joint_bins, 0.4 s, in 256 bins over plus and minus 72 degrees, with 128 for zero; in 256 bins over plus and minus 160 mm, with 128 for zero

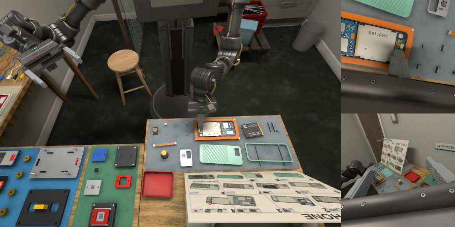R joints 7 51 29 119 -59 18 -112, 497 -366 346, 65 76 -7, 76 -65 2, 110. L joints 21 -1 -30 101 -12 -98 -141, 546 62 30, 42 -3 -91, -6 -100 0, 0. Torso joints 754. Camera 874 -42 675, -52 -3 -85, 5 100 -6

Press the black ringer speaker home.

127 128 129 128 128 128 128 255 129 129 124 133 127 129 130 1 128
